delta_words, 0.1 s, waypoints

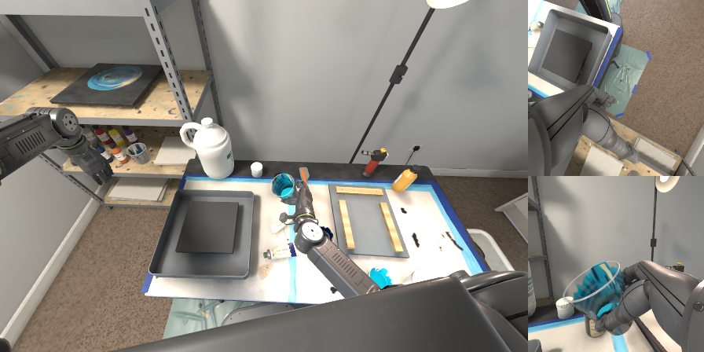R 96 597 390, -43 58 69, 56 -42 71, 65, tips 13 -3 105, 18 78 106, 3 72 106, -11 72 103, -23 73 92. L -559 492 392, -63 73 26, -64 -68 35, 81, tips 12 10 103, 18 -86 105, 3 -90 106, -10 -90 102, -24 -86 87. Base. Head -10 53. Camera 754, 0 79 61, 100 0 0

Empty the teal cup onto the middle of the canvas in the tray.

R left 66 down 4 near 3 ccw 9 tipright 3 close 14t500505501i500500500m501495500r500501500l500501500 L right 0t500500500i500497499m500500500r500500500l500498500 B500501500 E503501
